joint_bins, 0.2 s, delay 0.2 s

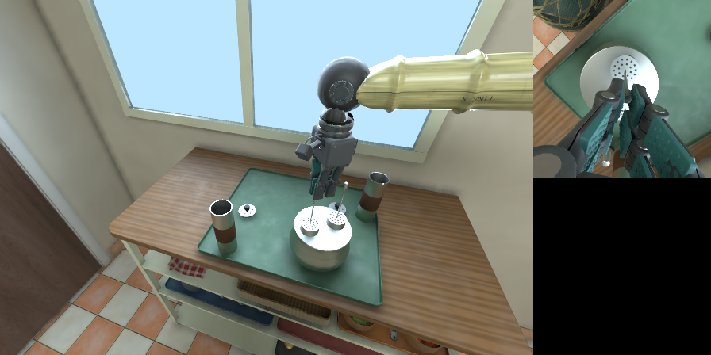R joints 124 38 76 123 117 83 -35, 548 -53 254, 0 0 -100, 91 42 0, 7. Torso joints 592. Base. Camera 135 13 602, 77 12 -62, 16 -99 0

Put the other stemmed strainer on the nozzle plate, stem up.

128 128 128 128 127 128 128 108 128 128 128 128
